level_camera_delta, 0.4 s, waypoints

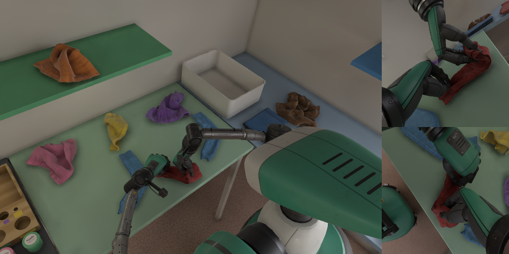R 80 975 663, 46 86 -22, -78 51 36, 1, tips 15 37 126, 22 54 127, 4 53 126, -12 47 122, -28 49 109. L -19 996 700, 24 86 44, -39 50 -77, 0, tips 15 -41 123, 21 -54 125, 4 -53 125, -13 -48 122, -28 -51 109. Base. Camera 1015, 6 72 69, 100 -9 0

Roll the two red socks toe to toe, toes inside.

R496503503511502523499t500504498i499500499m500501498r499507500l501507500 L500501500t500503500i500501500m500500500r500500500l500500500 B500500500
